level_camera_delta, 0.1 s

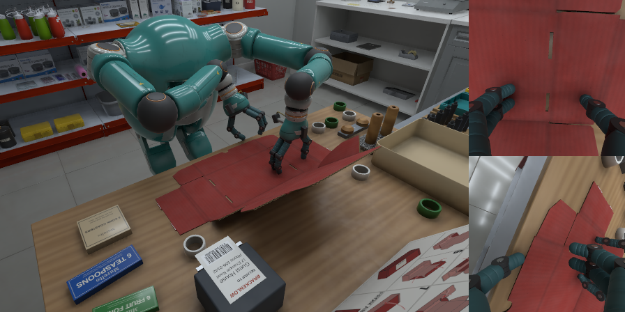R 51 502 834, 48 84 -24, 77 -54 -34, 59, tips 0 -39 137, 12 38 138, -12 37 138. L 159 517 703, 0 100 -1, 82 1 57, 93, tips 0 56 145, 12 -53 146, -12 -55 146. Base. Camera 1335, -1 58 82, 100 2 0

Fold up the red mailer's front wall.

R500506499500500500499t500500500i500500500m500500500 L501516500501500500499t500499500i500496501m500501500 B500500500
